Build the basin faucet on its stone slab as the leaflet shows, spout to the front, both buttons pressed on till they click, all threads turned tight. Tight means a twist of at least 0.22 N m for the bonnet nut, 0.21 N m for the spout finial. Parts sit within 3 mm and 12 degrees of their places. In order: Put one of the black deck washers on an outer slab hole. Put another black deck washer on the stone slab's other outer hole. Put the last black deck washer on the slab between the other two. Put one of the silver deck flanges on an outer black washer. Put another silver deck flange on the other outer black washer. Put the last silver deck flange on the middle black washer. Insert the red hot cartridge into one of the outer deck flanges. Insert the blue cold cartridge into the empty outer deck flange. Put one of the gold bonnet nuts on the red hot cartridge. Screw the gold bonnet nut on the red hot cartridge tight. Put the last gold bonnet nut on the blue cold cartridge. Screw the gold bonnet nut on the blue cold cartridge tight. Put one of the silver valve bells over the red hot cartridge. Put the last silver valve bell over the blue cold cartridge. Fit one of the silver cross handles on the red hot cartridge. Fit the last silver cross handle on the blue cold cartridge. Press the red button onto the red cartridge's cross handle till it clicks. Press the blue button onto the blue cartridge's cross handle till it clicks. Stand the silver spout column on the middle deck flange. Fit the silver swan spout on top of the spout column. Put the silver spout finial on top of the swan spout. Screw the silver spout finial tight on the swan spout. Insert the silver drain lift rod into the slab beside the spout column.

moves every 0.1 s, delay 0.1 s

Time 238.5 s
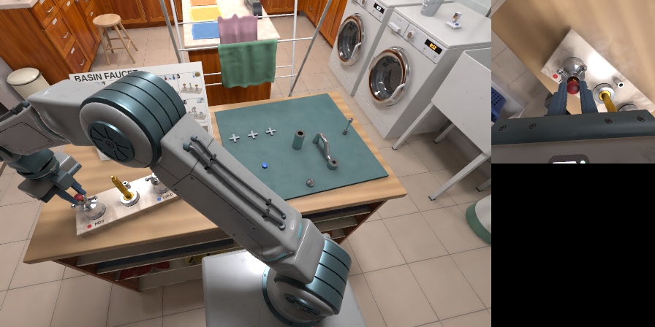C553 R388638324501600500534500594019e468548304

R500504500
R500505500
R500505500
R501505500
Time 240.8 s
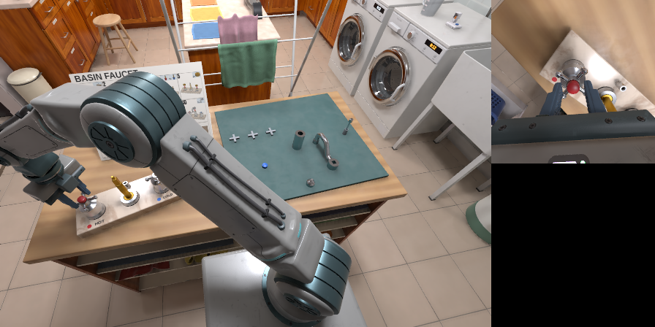C553 R388641324499600501534500594034e468548305

R501473500
R504458500500501500500
R511455500500502500500
R527465501500506500500
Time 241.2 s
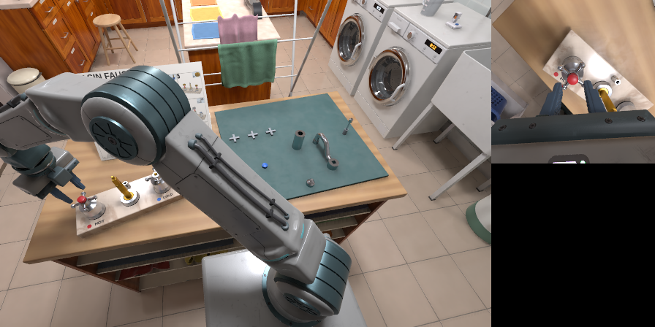C553 R389631324499600501534500594034e471545303

R544483502500509500500
R553498504499511500500
R555507505499512499507
R555511508500513499500
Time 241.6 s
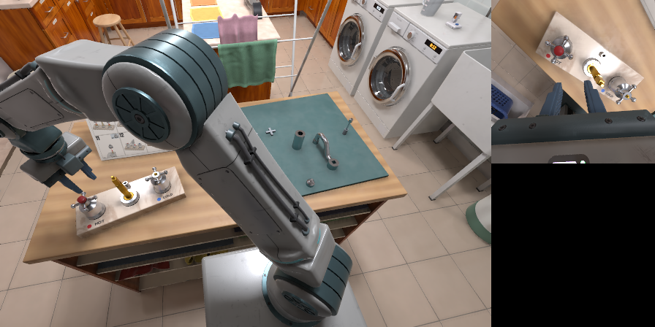C553 R405622325498600501545500589034e485533300

R554511509500512499500
R554511511500512499500
R554511514500513500500
R553512516499513500500
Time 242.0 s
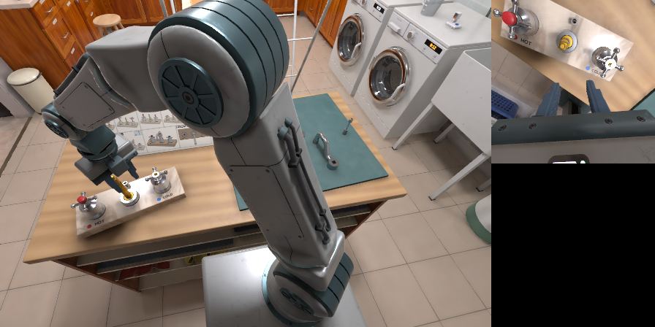C553 R428627329499600501560500580041e498525296

R553511517499512499500
R551511519500512499500
R551511521500512499500
R551511523500512500500
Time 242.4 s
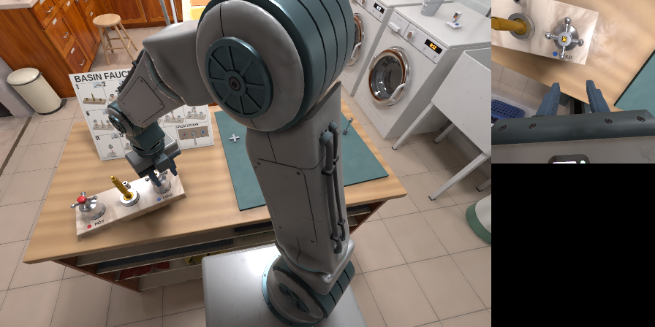C553 R451632336500600500574500567041e509521294

R550512525500513500500
R549511525500513499500
R549511524500512499500
R549511524500512500500
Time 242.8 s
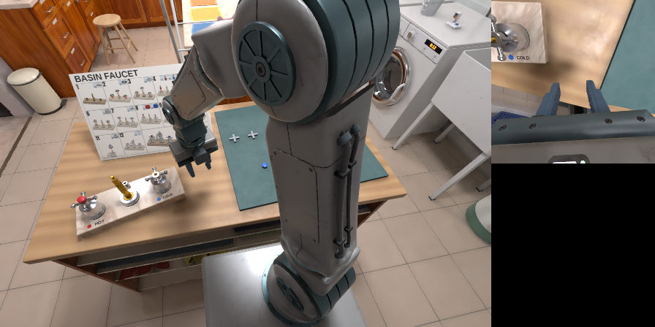C553 R472637346500600500585500552041e515520295

R549512525500512500500
R549512525500512499500
R549511525500512499500
R550511524500512500500
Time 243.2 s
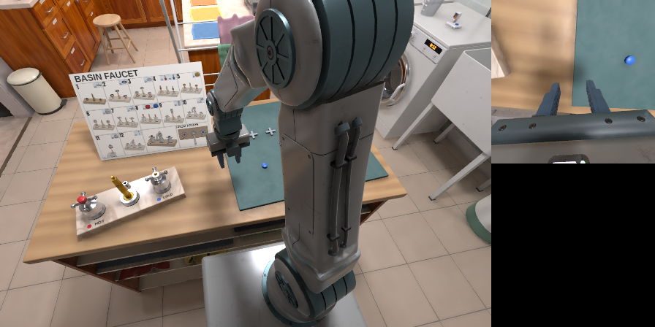C553 R493642356500600500593500536041e518520300

R549512524500512500500
R545516523500512499500
R538521520500510499500
R524525512500506500500
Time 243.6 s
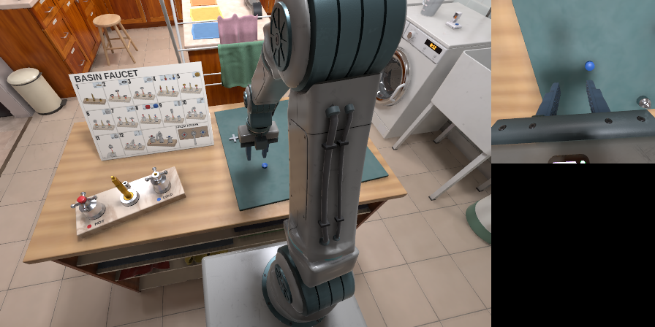C553 R513647366500600499598500519041e522523309

R510524504
R501515500
hold
R500500500
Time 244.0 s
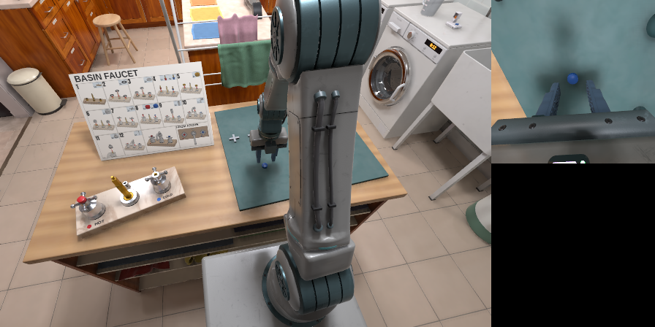C553 R519656369500600499599501513041e522527317

hold
R500501500
R500508500
R500515500
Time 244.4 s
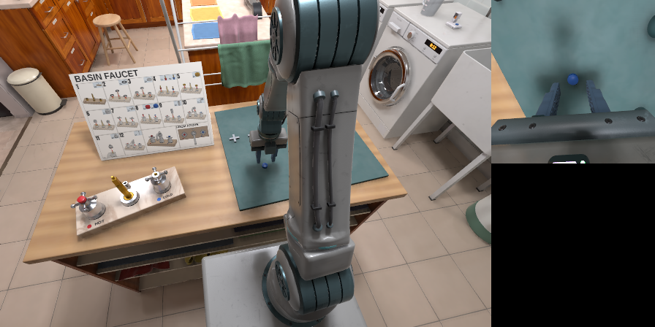C553 R519657370500600499599500513041e522527318

R500518500
R500516500500500500489
R500510500
R500505500
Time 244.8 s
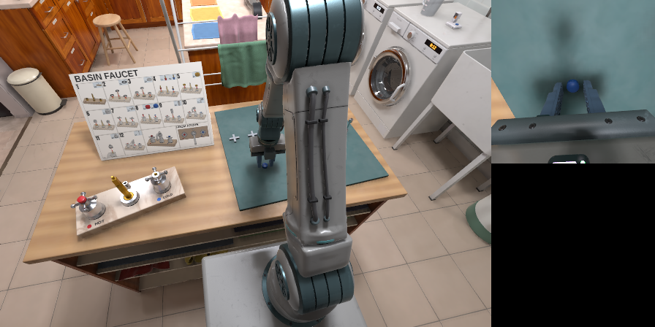C553 R519664370500600499599500513030e521531323

hold
hold
R500500500500500500471
hold
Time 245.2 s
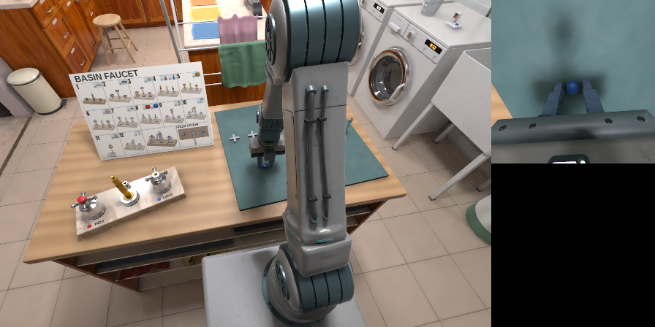C553 R519665370500600499599500513019e521531324

hold
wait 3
R500489500
R499478500
R493466497500499500500
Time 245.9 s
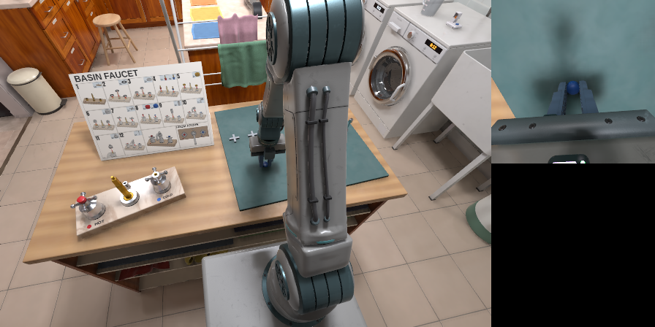C553 R519662369500600499599500513019e522530322

R483461495500498500500
R468468491500495499500
R455480487500493500500
R448489486500492500500
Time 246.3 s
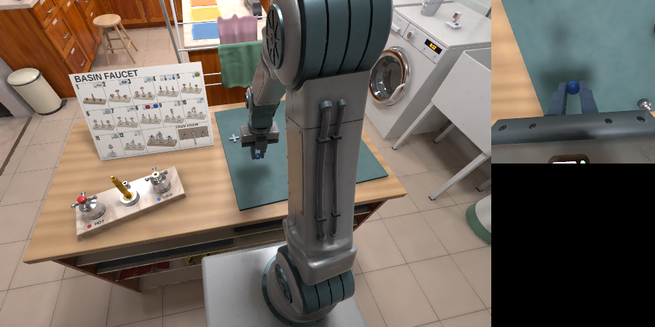C553 R509648367500600500598500519019e521524311

R446490485500492500500
R446490485500492500500
R447490485499492500500
R447491485499492501500
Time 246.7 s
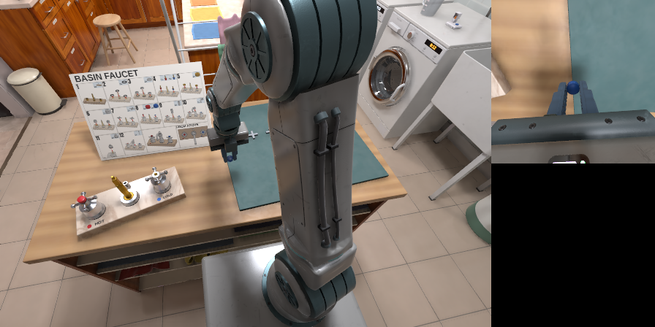C553 R487643360501600500595499530019e515523305

R447491485500492501500
R447491485500492500500
R447490485500492500500e479505496
R447490485500492500500
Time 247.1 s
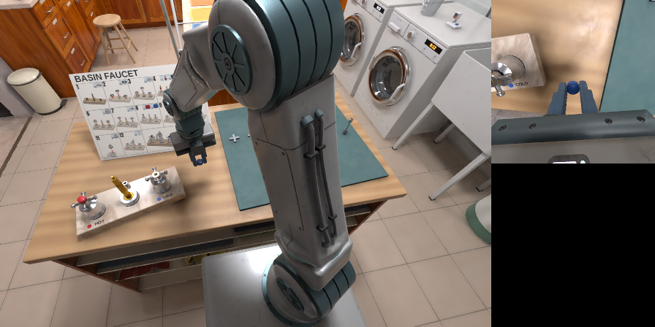C553 R464639354501600499591499541019e508524303

R448490485500492501500
R449491486500492501500
R452493487500493500500
R465501490500495500500
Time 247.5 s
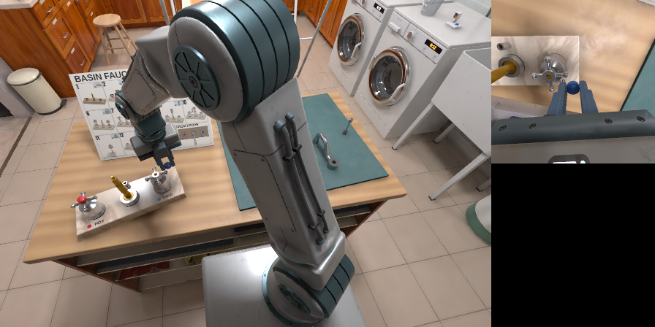C553 R442635348501600500586500551019e499526302

R480509494
R493509498500499501500
hold
hold
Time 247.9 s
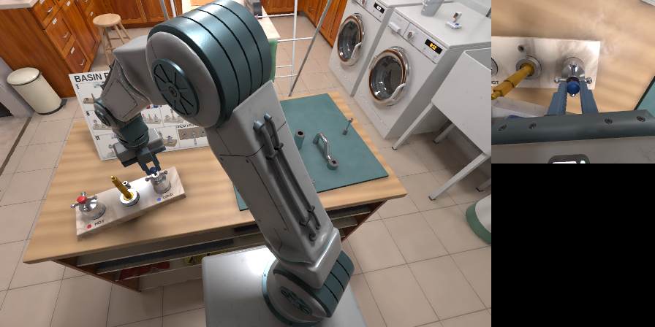C553 R434638346501600500584500555019e493529304

hold
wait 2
R500501500
R500503500
R500505500
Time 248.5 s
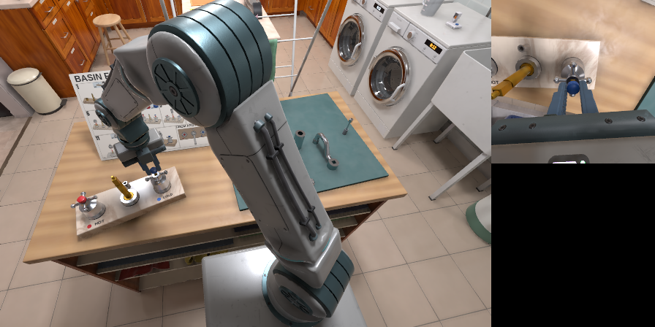C553 R434638346501600500584500554019e493529304

R500505500
R500505500
R501505500
R501505500
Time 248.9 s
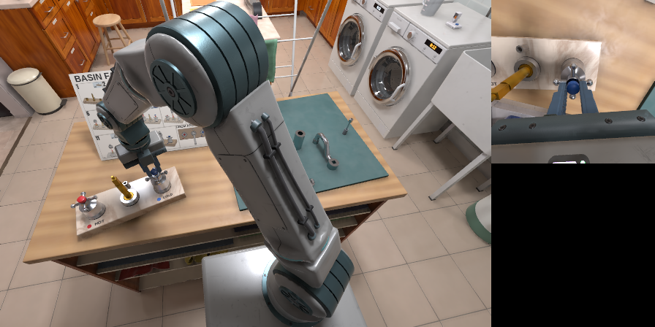C553 R434640346501600500584500554019e493530304

R500505500
R500505500
R500506500
R500507500
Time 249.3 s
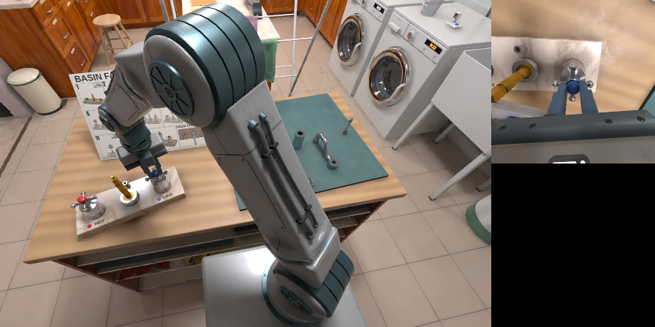C553 R434642346500600500584500554019e492531305

hold
hold
R500502500
R500499500
R500498500
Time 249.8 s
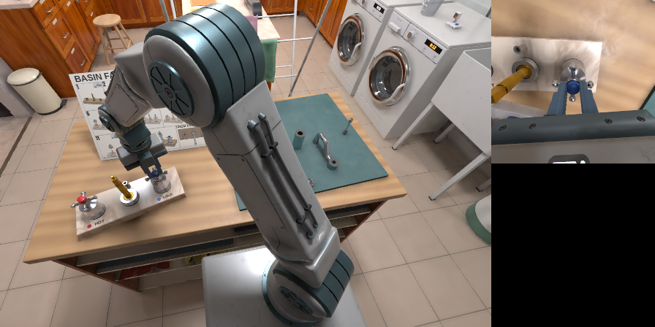C553 R435642346501600500584500554019e492531305

hold
hold
R500500500
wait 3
R500500500500500500514
hold
hold
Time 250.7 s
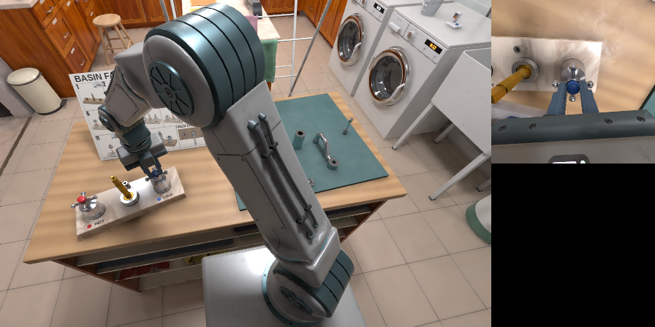C553 R434642346501600500584499554033e492531305

hold
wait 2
R501487500
R505475502500501500500
R520475508500504501500
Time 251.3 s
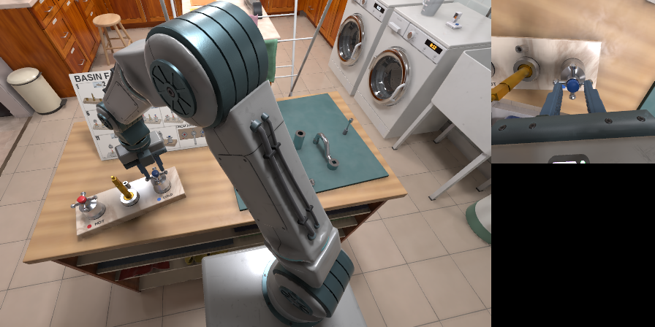C553 R435638346501600500584499554033e493530304

R537485515500506500500
R547493519500508500500
R550497520500509500523
R551499520500509500500
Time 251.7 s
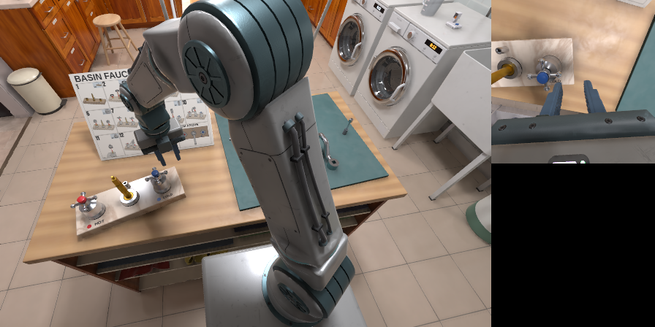C553 R450632352500600500589500546036e502525302

R551500521500509500500
R551500521500509499500
R551500520500509499500
R552500520500509500500
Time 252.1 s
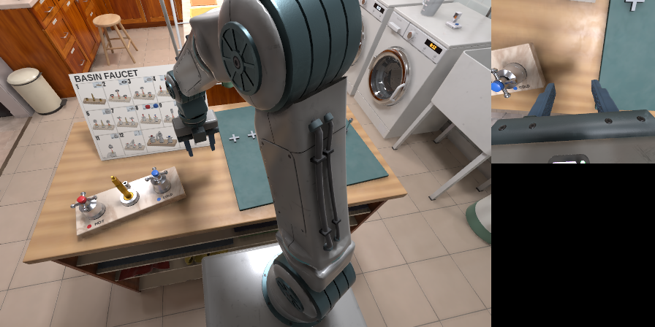C553 R472632361500600500594500534056e511522301

R552500521500509500500
R551499521500509500500
R550500521500509499500
R551500520500509499500
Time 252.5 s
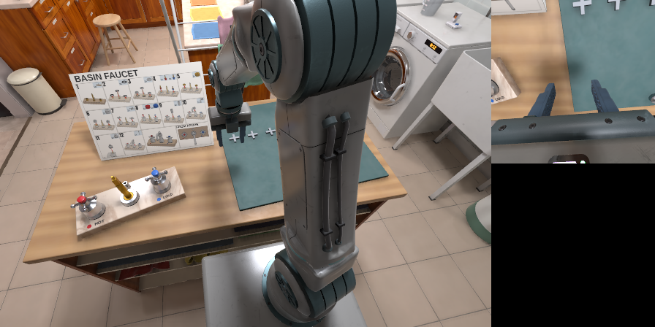C553 R494632370500600500598500521056e517521303

R551500521500510500500
R551500521500510500500
R551500521500509500500
R551500520500509499500
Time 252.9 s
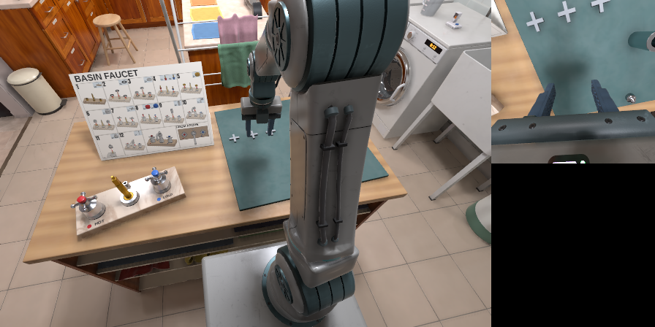C553 R515632379500600500600500507056e522522307

R551499520500509499500
R551499521500509500500
R550501520500509500500
R547506519500508500500
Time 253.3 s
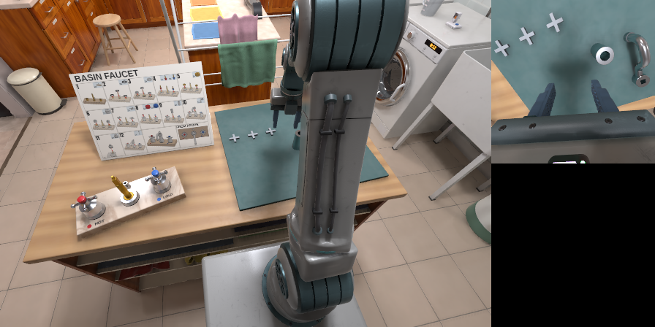C553 R537632388500600499600500493056e527525314

R540512516500507500500
R525519510500505500500
R511523504
R502515501
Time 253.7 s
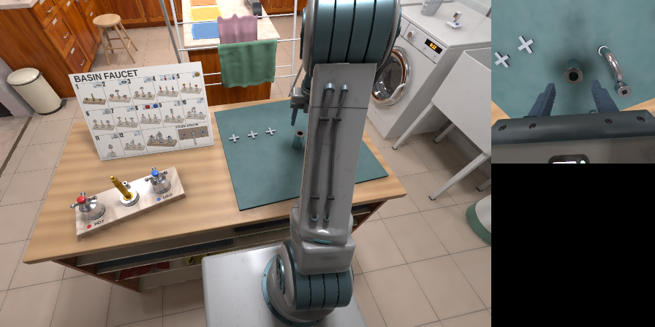C553 R551638393499600499599501484056e531530323

R500505500
hold
hold
R499508500
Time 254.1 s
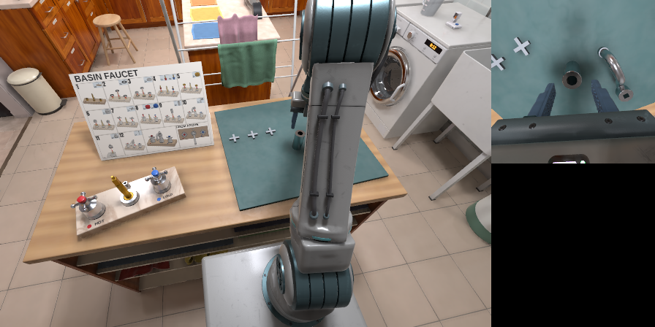C553 R551641393499600499599501484056e532531325

R498516499
R499521499
R499520500
R500518500
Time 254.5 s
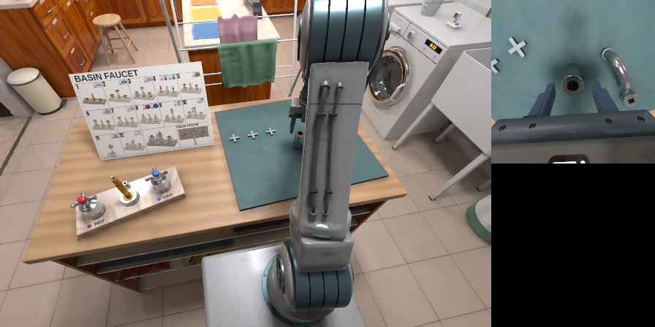C553 R551647393499600499599500485056e532533328

R500514500500500500489
R500508500
R500504500
hold
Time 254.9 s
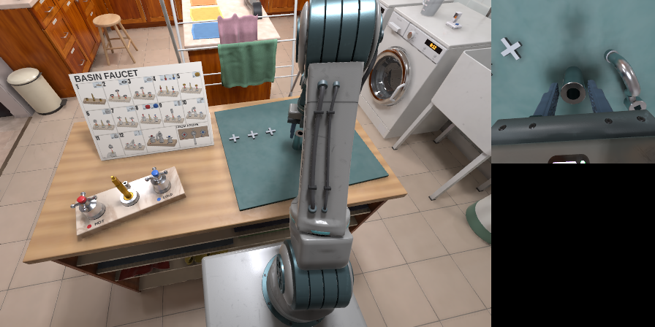C553 R550653393499600499599501485045e532535331

hold
R500499500500500500460
R500499500500500500460
R500500500500500500490
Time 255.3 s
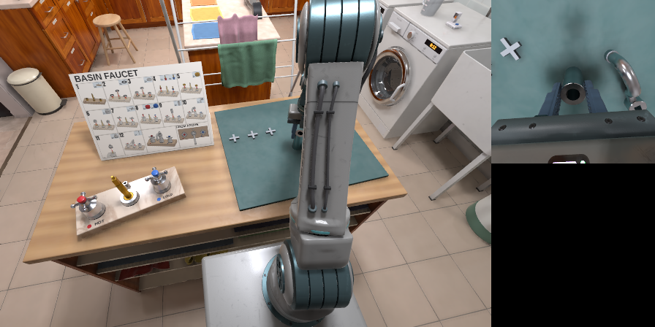C553 R550653393499600499599501485035e532535331

R500499500500500500490
R500499500500500500490
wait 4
R500490499
R498480498
R486474493501497500500
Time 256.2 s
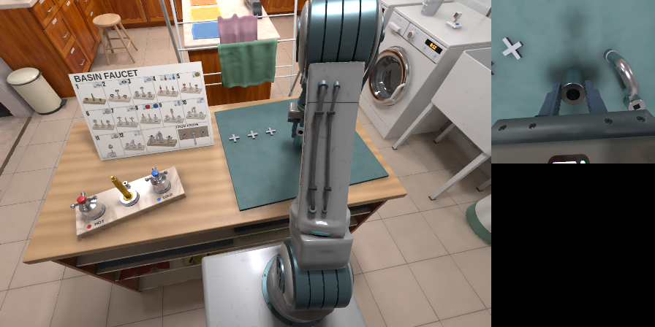C553 R550650393499600499599501485035e532535330

R472474488500495500500
R459478484500493499500
R454483481500491499500
R451486480500491500500
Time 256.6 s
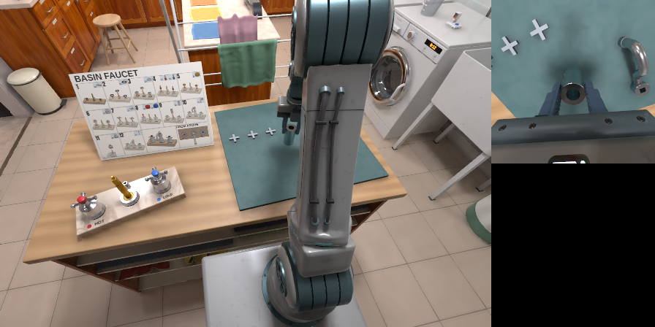C553 R537640388500600500600500493035e528528320

R451486480499491501500
R451486480499491501500
R452486479500491500500
R451486480500491500500
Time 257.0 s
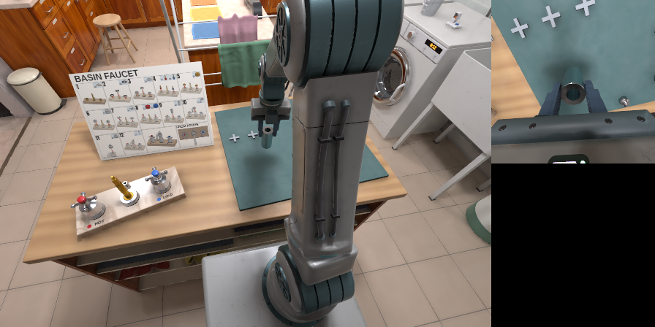C553 R517635379500600499600500506035e523523310

R452486480500491500500
R451486480499491500500
R452486479499491500500
R451486480500491501500
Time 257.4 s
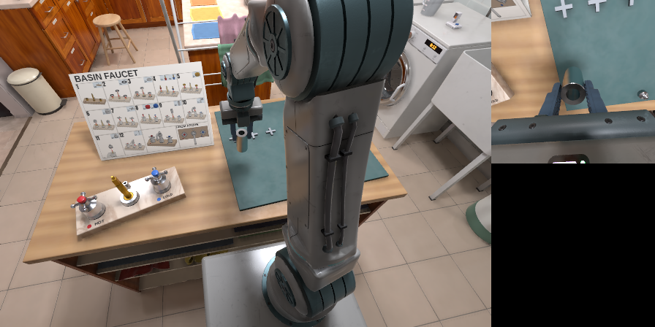C553 R496629370501600499598499520035e520521302

R451487480500491501500
R452486480500491500500
R452486480500491500500
R452486480500491500500
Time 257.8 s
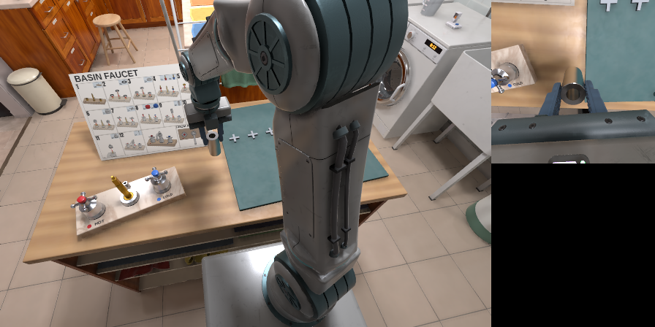C553 R476623362501600499595499532035e516520298

R452486480500491501500
R451486480500491501500
R451487480499491500500e482504499
R452487480499491500500
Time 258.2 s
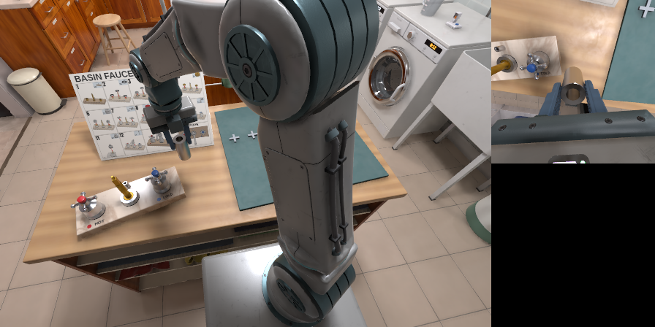C553 R455617353500600500589500545035e512521297

R452486480500491500500
R452486480500491500500
R452486479500491500500
R451487480500491501500
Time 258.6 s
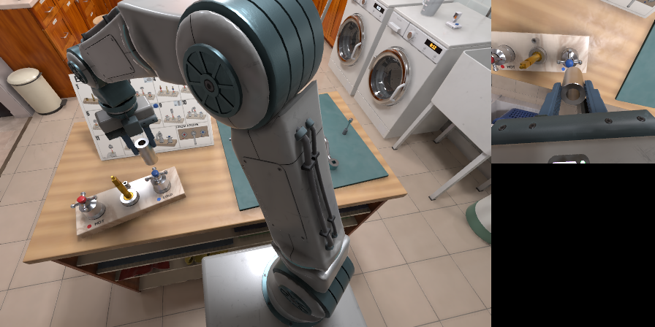C553 R434612345501600499583499556035e503523297

R453488480500491501500
R457495482500492500500
R464505485500494500500
R478514491500496501500
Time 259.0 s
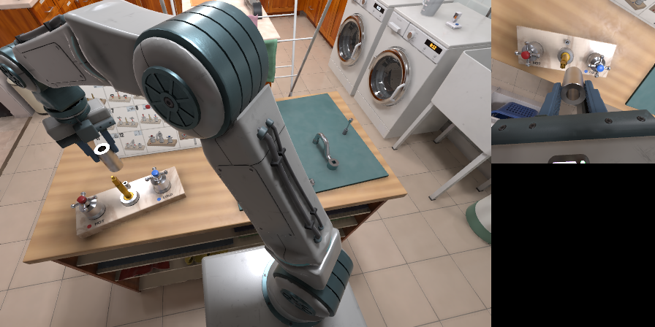C553 R415608337502600499575499566035e493528299

R492517496
R500512500
hold
hold
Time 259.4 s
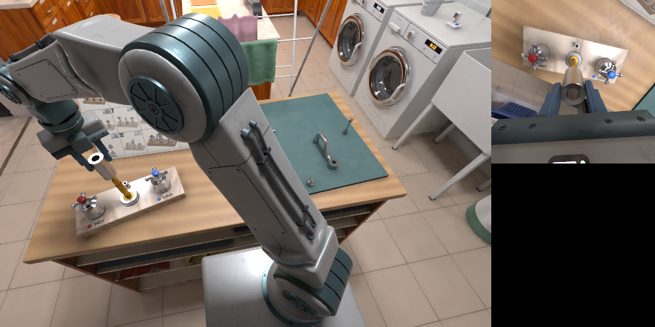C553 R411614335500600499573500568035e488531300

hold
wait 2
R501501500
R501504500499500500500
R500505500
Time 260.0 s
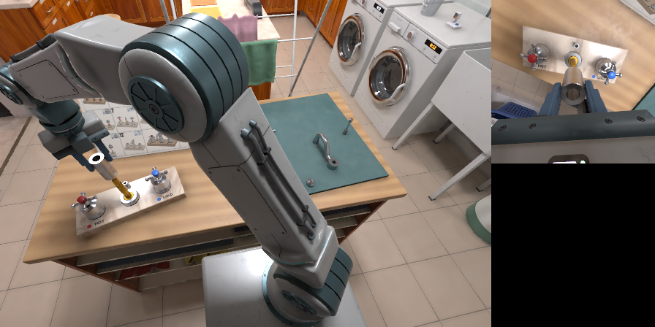C553 R411615335501600499573500568035e488531300

R500505500
R500505499
R500505500
R500505500
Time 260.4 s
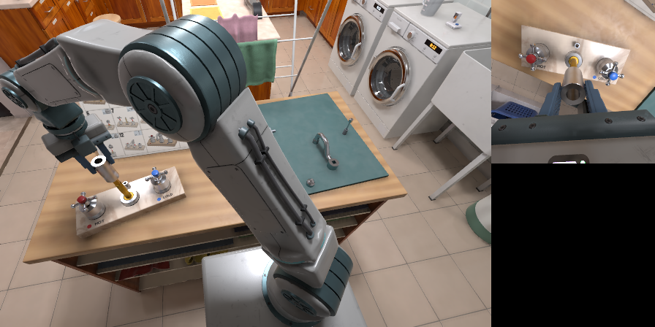C553 R411617335501600499573501568035e487531301

R501504500
R501504500
R500504500
R500505500
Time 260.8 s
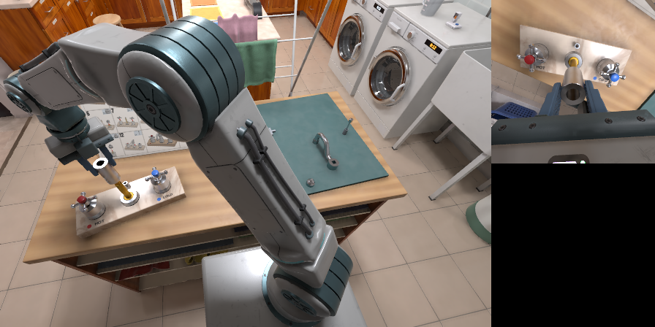C553 R411619335501600499573501568035e487532301

R500505500
R501505500
R501505500
R500505500
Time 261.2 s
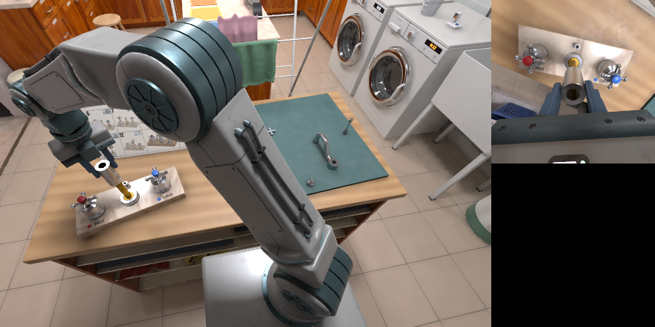C553 R411622335501600499573501568035e486532301

R500504500
R500504500
R500505500
R500505500
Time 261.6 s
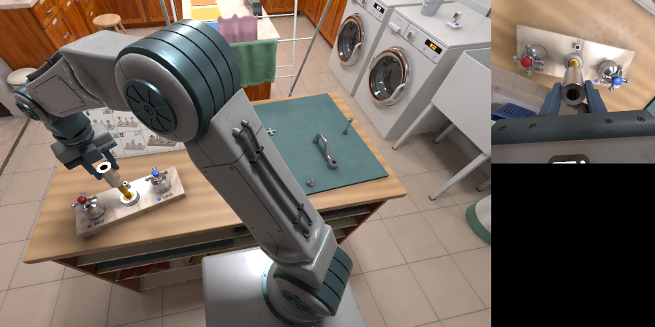C553 R411624335501600499573501568035e486533302

R500505500
R501505500
R501505500
hold
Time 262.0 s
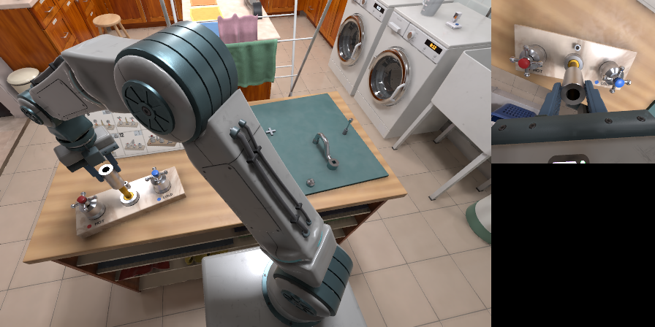C553 R411627335501600499573501568035e485533302

hold
hold
hold
R500508500
R500517500
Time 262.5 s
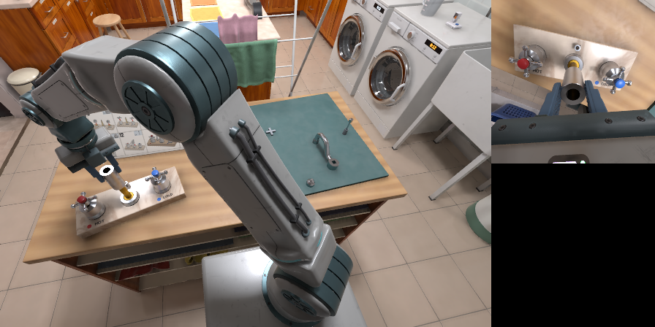C553 R411627335500600499573501568035e485533302

R500522500
R500521500
R501522500
R501521500
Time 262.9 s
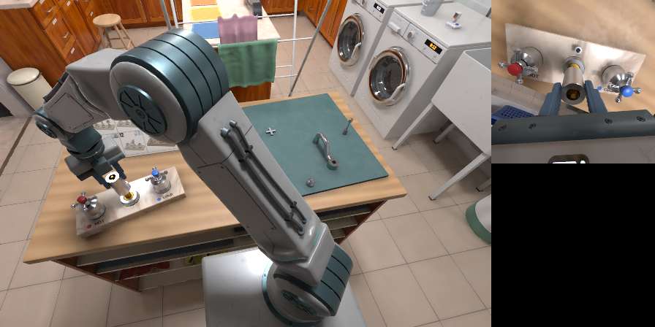C553 R411637335501600498573501568035e482536304

R500517500
R500512500500500500513
R500506500
hold
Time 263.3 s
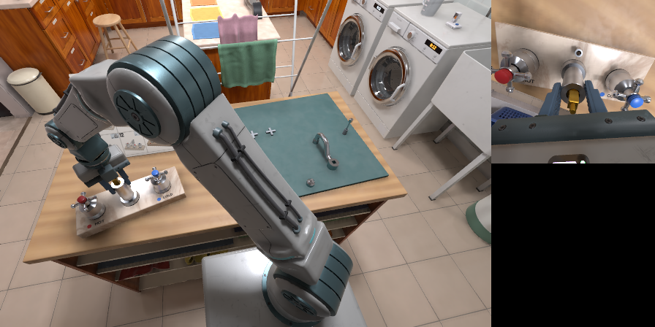C553 R412643335501600498573500568048e480538305

hold
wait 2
R500487500
R501473500
R505459500500502500500
